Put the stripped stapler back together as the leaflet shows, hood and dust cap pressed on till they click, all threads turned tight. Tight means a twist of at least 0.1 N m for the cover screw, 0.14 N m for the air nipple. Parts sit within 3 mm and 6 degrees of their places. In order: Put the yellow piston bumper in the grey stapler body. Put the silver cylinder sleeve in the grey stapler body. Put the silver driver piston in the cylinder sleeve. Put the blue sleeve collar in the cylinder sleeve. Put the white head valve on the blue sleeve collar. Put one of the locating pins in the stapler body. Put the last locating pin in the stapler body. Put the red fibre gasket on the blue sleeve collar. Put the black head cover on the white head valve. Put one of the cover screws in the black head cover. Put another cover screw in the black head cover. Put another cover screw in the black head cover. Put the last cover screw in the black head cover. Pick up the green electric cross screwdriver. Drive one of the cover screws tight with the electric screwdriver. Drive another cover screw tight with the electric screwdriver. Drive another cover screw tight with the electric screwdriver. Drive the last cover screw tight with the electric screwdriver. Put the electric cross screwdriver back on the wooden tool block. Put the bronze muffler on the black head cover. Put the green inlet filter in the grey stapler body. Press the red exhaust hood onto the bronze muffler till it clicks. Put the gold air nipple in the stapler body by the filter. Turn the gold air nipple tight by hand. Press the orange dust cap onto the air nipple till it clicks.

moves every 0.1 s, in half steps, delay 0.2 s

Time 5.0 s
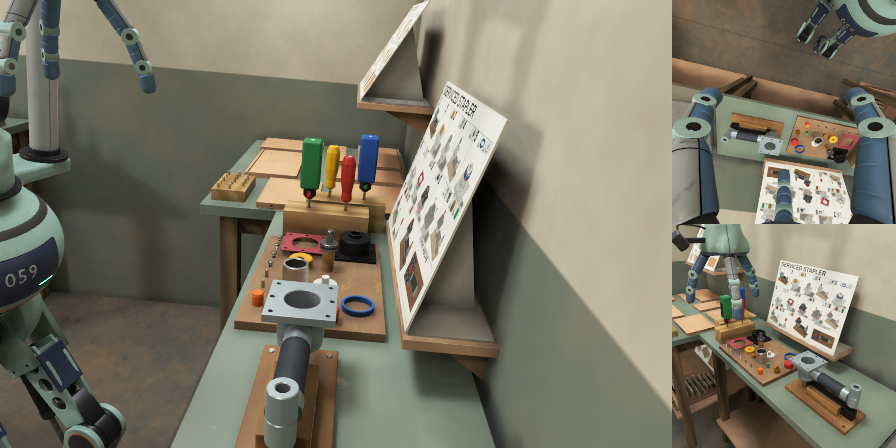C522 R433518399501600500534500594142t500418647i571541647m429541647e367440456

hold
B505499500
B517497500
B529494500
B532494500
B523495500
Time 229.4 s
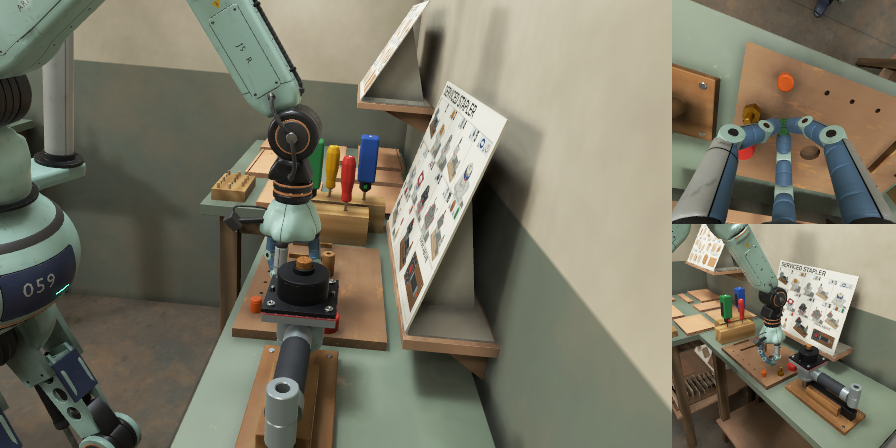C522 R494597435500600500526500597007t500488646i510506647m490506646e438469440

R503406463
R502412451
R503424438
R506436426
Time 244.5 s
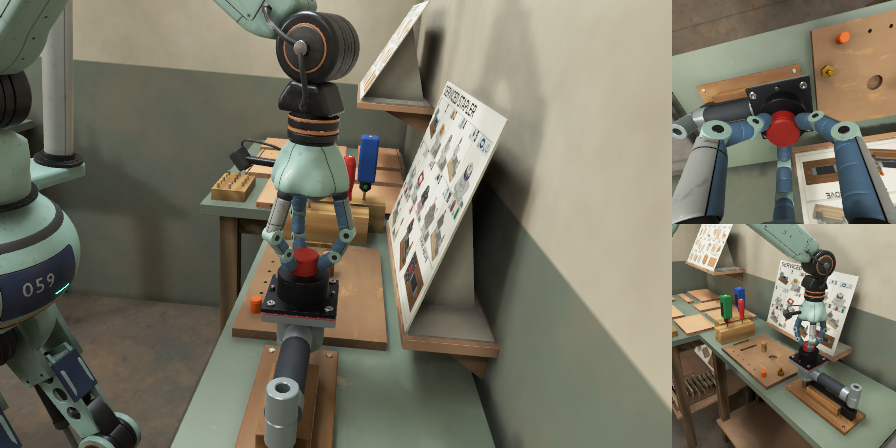C522 R501568397500600500571500571030t500476645i520511646m480512645e430465426

R499522501t500519491i474486484m525485485
R503502500500500500500
R500500500
hold
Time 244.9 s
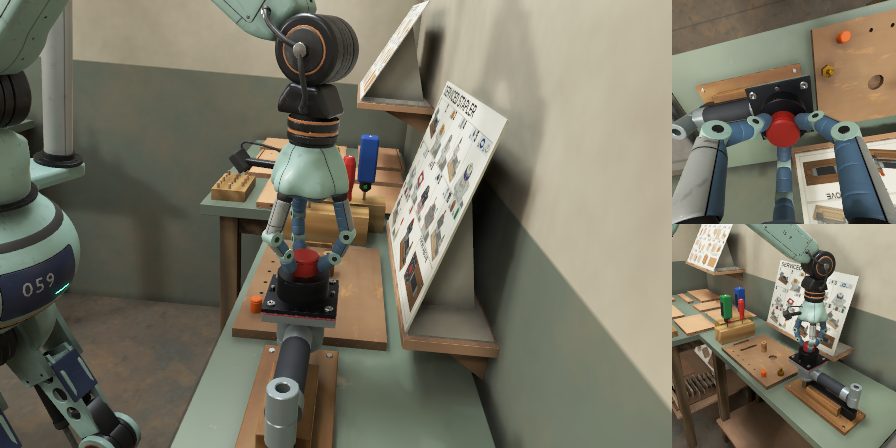C522 R501568397501600500571500571030t500476645i519511645m480512645e430465426

hold
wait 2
R499500501
R499496501
hold
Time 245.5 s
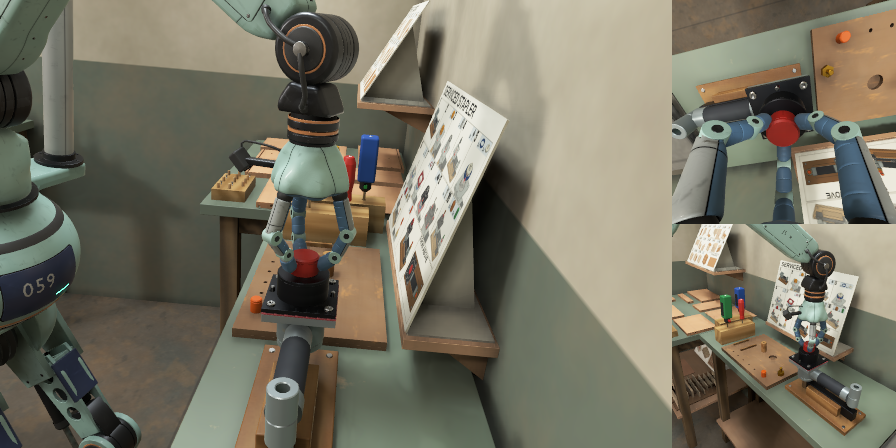C522 R501568397501600500571499571030t500476645i519510645m480512645e429465426

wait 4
Rt500510496i487493494m514492494
R500500500t500501500i499500500m501500500
Rt500498500i502501500m498501500
R499496501t500496500i503502500m497502500
R499480501m497502500
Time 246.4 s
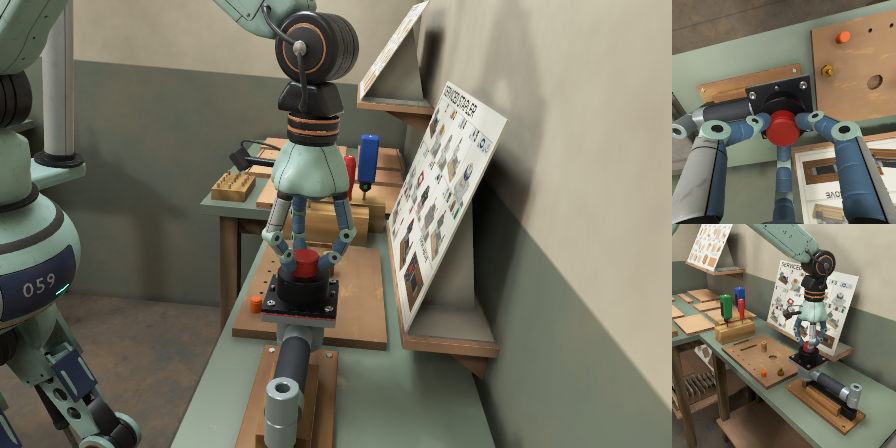C522 R501568397501600500571499571032t500475646i520511646m479512646e429464426

R500462503i502501500
R497462514500504500500i503502500m498501500
R493476532500508500500t500499500i503502500m498501500
R488504557501512501500i503502500m498501500
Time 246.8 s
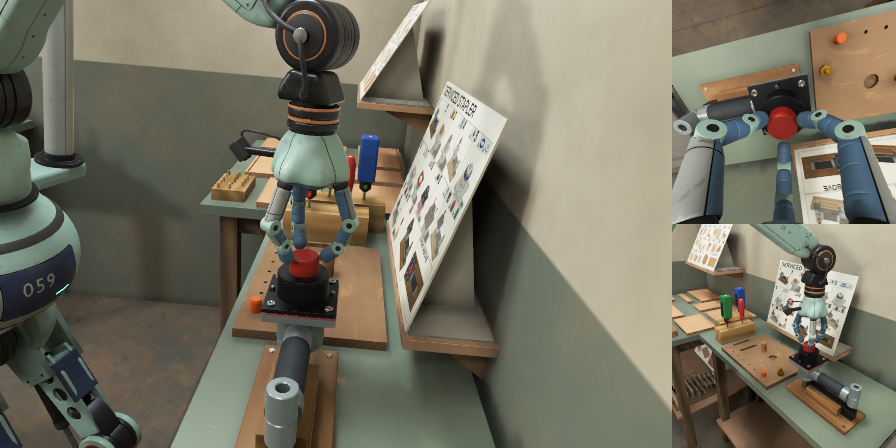C522 R501563397501600500571500571039t500471646i523513646m476514646e428463427

R486528573501514501500t500503501i498499501m503498501
R484552575500516500500t500504499i493497498m507496498
R487566564500518500500t500503500i497499500m503498500
R490580552500518500500t500506498i493496497m507496497
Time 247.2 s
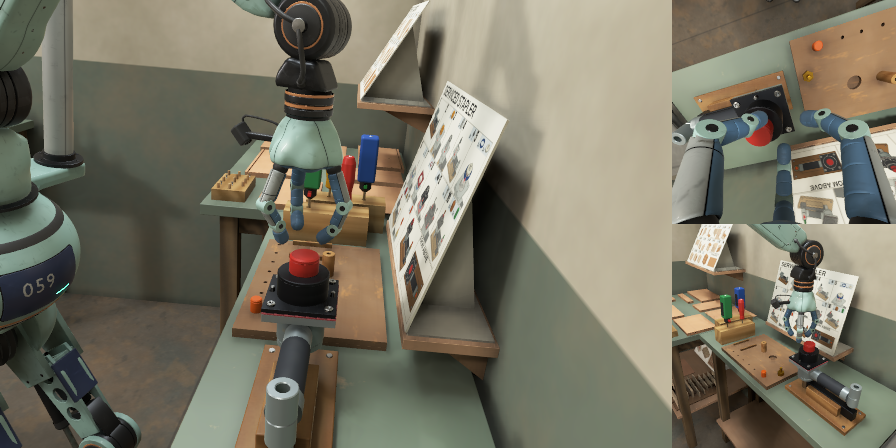C522 R499564409500600500577500564043t500471646i526514646m474515647e425460432

R493588541500516500500t500512496i486492494m514492494
R494590528500516500500t500501500i497498499m503498499
R497588520500516500500t500495502i506503503m494504503
R497570511501512499500
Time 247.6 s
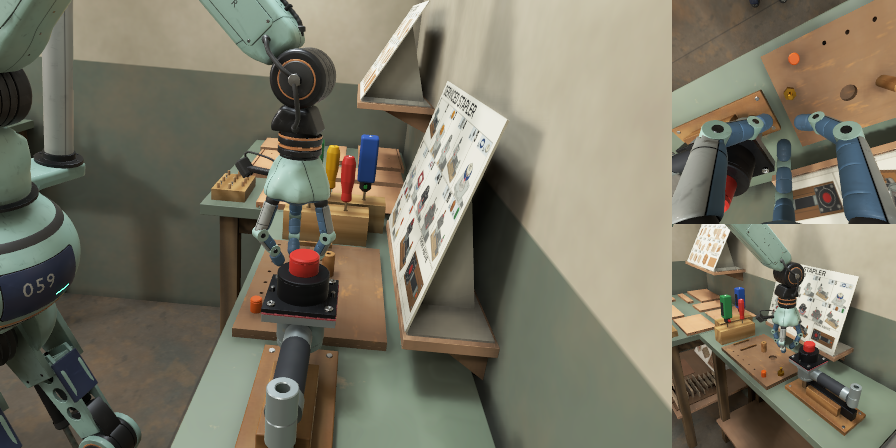C522 R497581421500600500584500554023t500479644i516509643m484509644e430463435

R499548504501508499500i506504503
R500524500t500499501
R500508500500502500500m499500500
hold
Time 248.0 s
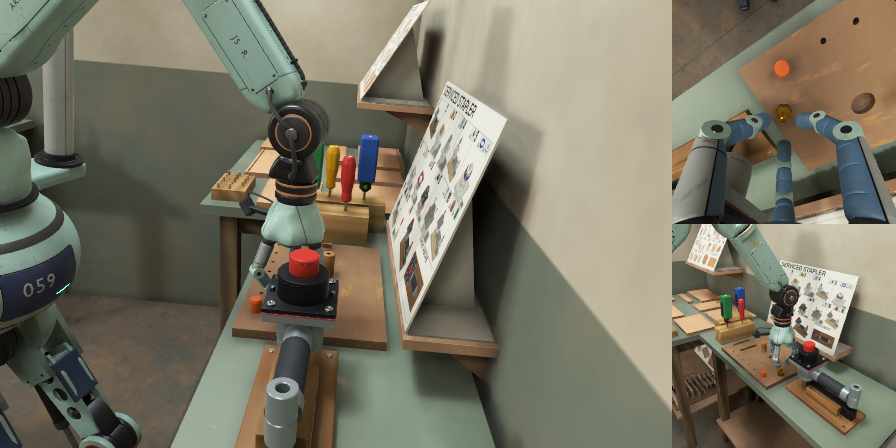C522 R496596424500600500589500545034t500475646i521512646m478513646e437470435

hold
hold
R501508499
R500518497
R500528497
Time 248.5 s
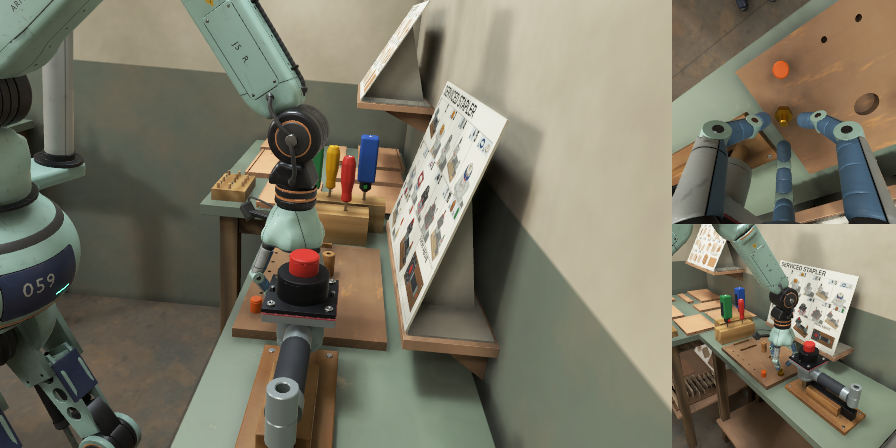C522 R496597424500600500590500544035t500474647i522513647m478513646e438470435

R500532500
R501528501
R500522500
R500514500
